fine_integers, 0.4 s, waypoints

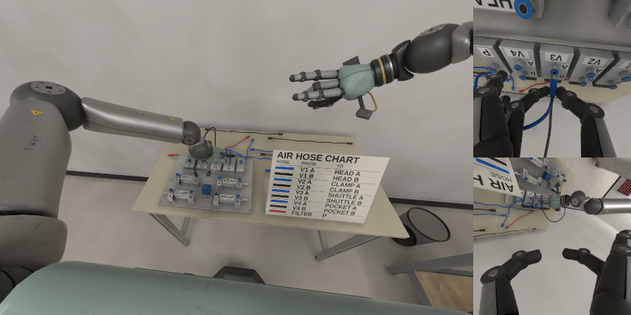R 560 -147 1315, 20 76 -62, -51 62 60, 30, tips 0 -25 129, 23 100 131, 0 23 130, -23 103 129. L 630 167 961, 56 -3 -83, 0 100 -4, 7, tips 0 14 144, 23 -78 145, 0 -10 146, -23 -79 145. Base. Head 6 49. Camera 133 7 1553, 65 7 -76, 10 -99 0
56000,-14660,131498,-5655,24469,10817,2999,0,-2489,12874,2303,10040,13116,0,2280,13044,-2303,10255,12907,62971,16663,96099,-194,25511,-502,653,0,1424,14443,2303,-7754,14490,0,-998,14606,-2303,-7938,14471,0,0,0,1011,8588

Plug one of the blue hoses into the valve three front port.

55996,-14661,131496,-5657,24471,10815,3026,0,-2508,12866,2303,10316,12842,0,2348,13102,-2303,10251,12968,62765,16658,95907,-191,25518,-516,0,0,-265,13697,2303,-7719,14505,0,1390,13310,-2303,-7983,14465,-19,-5,0,1025,8564
